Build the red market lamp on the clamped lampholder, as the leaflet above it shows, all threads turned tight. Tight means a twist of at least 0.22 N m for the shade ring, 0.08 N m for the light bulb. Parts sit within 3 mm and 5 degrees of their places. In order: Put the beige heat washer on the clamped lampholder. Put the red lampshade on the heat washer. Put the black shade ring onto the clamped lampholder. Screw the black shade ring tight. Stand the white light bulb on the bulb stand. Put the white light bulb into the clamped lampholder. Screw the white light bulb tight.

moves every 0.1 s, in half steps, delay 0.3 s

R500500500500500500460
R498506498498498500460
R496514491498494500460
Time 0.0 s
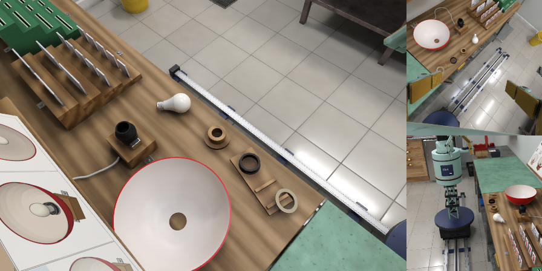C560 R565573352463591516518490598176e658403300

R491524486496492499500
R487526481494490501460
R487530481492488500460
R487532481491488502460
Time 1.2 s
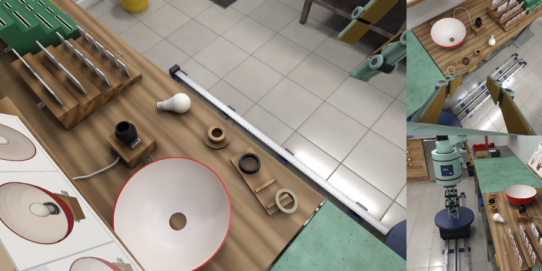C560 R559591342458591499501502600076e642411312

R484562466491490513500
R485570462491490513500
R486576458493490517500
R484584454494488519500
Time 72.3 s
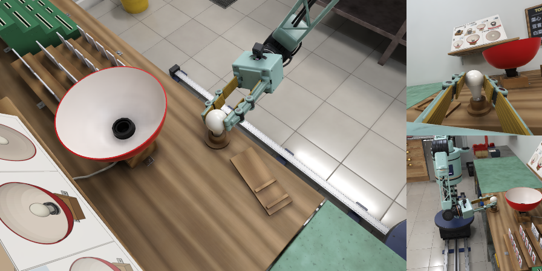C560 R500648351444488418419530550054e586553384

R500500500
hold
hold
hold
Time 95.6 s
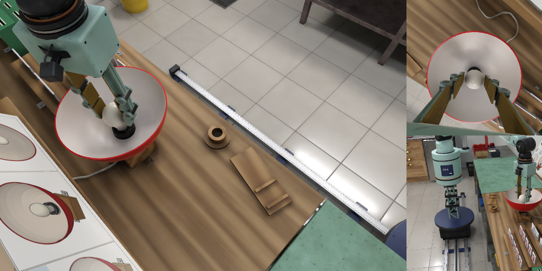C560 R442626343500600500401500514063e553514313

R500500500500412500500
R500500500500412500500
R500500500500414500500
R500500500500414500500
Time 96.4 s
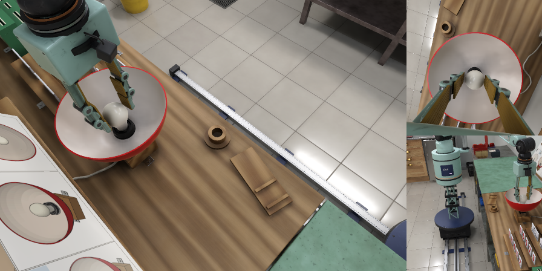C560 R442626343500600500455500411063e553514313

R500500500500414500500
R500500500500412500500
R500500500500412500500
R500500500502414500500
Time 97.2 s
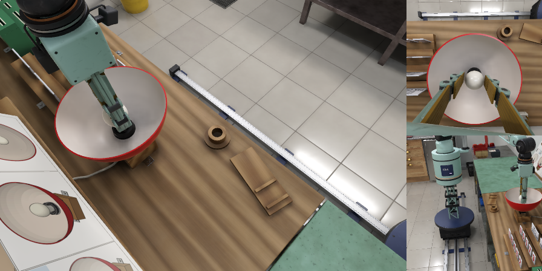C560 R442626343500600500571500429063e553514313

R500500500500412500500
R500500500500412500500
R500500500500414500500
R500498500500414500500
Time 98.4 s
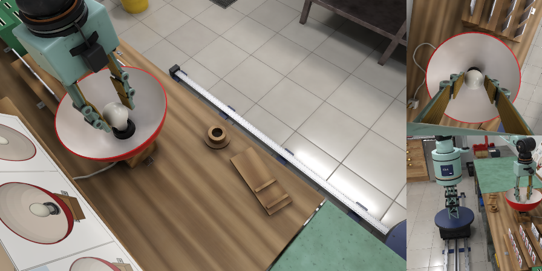C560 R442626343500600500554500584063e553514313

R500500500500502500487
R500500500500504500500
R500500500500516500500
R502502502500532500500
R502502502500556500500
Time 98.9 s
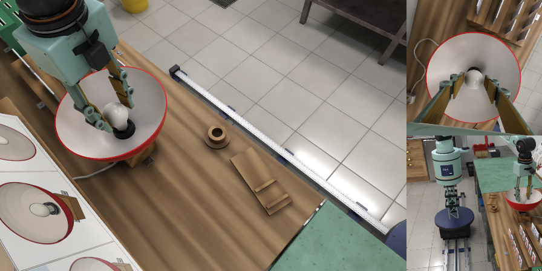C560 R442626343500600500554500584056e553514313

R502502502500576500500
R502502502500586500500
R502502502500590500500
R502502502500590500500
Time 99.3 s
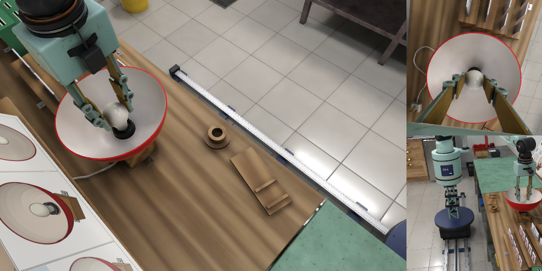C560 R442626343500600500575500566052e553514313

R502502502500588500500
R502502502500588500500
R502502502500588500500
R502502502500588500500
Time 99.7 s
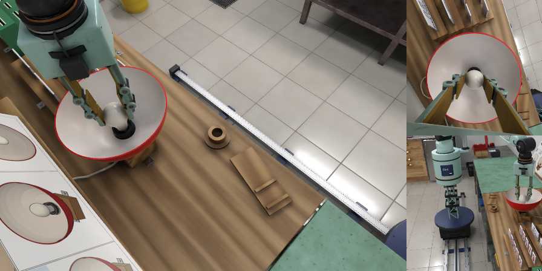C560 R442626343500600500600500509052e553514313

R502502502500588500500
R502502502500588498500
R504502503500588498500
R504502503500588500500
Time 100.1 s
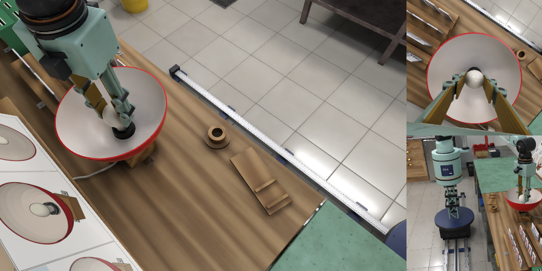C560 R442626343500600500586500449052e553514313

R504502503500588500500
R504502503500588500500
R502502502500588500500
R504502503500588500500
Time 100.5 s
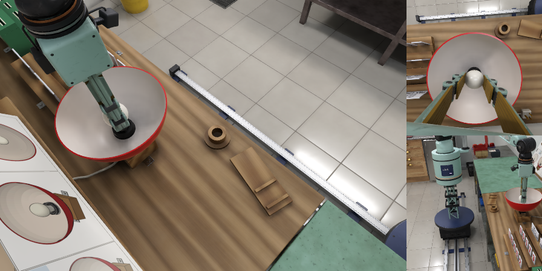C560 R442626343500600500540500408052e553514313

R502502502498588498500
R504502503498588498500
R502502502500588500500
R504502503500588500500
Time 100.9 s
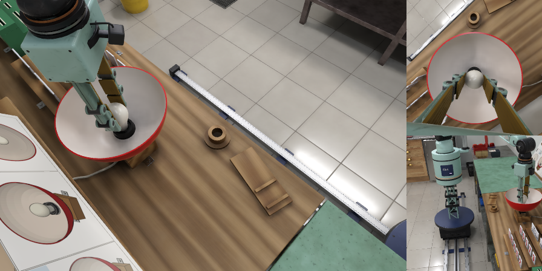C560 R442626343499600500479500402052e552514313

R502502502500588500500
R502502502500588500500
R502502500500588500500
R502502502500588500500
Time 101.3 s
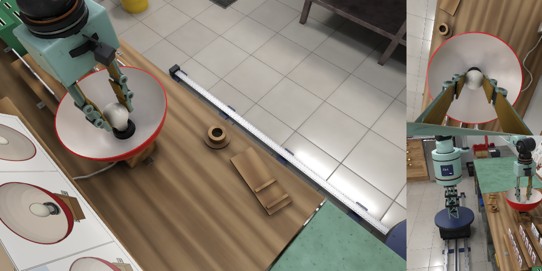C560 R442626343500600500426500433052e553514313

R502502502500588500500
R502502502500588500500
R502502502500588500500
R502502502500588500500
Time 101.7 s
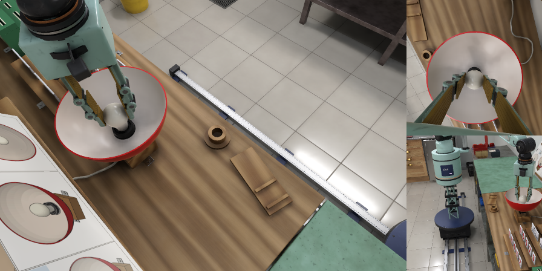C560 R442626343500600500401500489052e553514313

R502502502500588500500
R502502502500588500500
R502502502500588500500
R502502502500588500500
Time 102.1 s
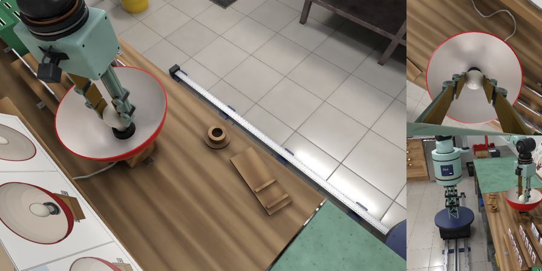C560 R442626343500600500413500549052e552514313

R502502502500588500500
R502502502500588500500
R502502502500582500500
R502502502500554500500
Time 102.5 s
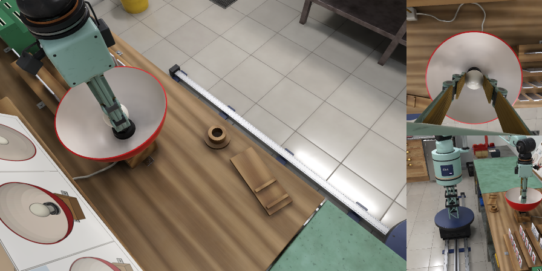C560 R442627343500600500458500591052e552514313

hold
hold
hold
R500500500500500500500
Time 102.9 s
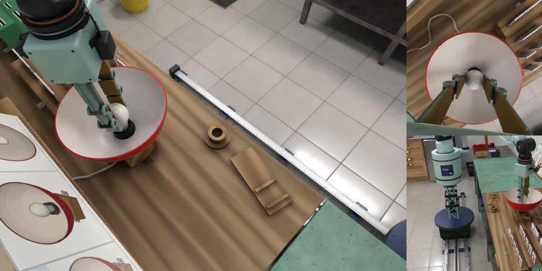C560 R442627343500600500504500600052e552514313

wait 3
R502500502500498500510
R502502502500496500500
R502502502500484500500
R502500502500468500500
R500498500500444500500
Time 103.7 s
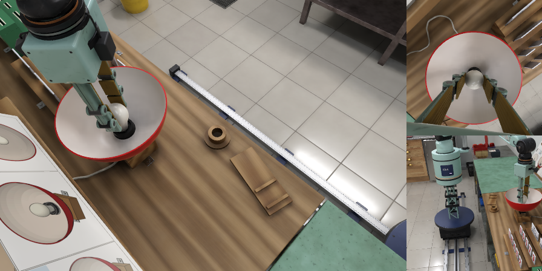C560 R442627343500600500503500600053e552514313

R500500500500426500500
R500502500500416500500
R500500500500412500500
R500498500500412500500
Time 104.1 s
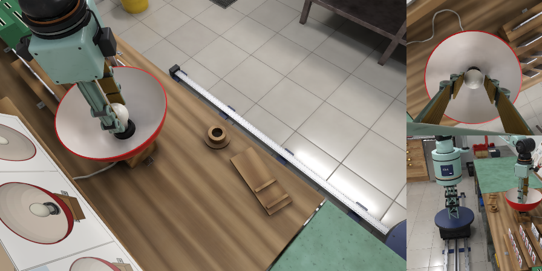C560 R442627343500600500475500597063e553514313

R500500500500412500500
R500500500500414500500
R500500500500414500500
R500500500500414500500
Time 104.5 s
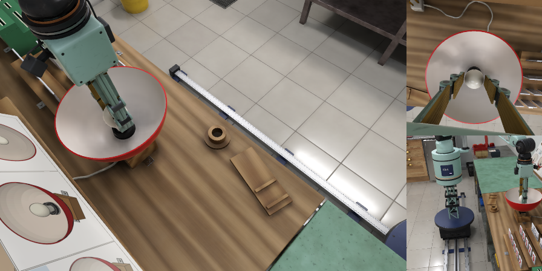C560 R442627343500600500423500564063e553514313

R500500500500412500500
R500500500500412500500
R500500500500414500500
R500500500500414500500
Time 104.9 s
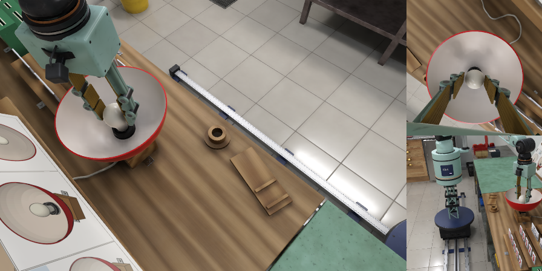C560 R442627343500600500400500507063e553514313

R500500500500414500500
R500500500500412500500
R500502500500412500500
R500502500502412500500
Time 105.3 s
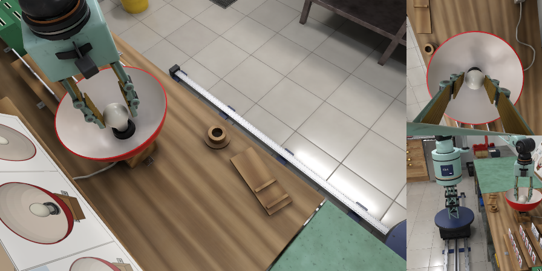C560 R442627343500600500411500454063e553514313

R500500500502414500500
R500498500500414500500
R500500500500414500500
R500500500500414500500
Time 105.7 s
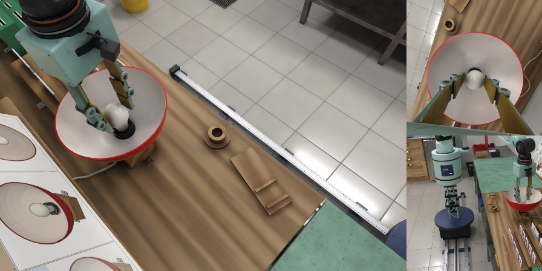C560 R442627343500600500463500407063e553514313

R500500500500414500500
R500500500500412500500
R500502500500412500500
R500498500500414500500
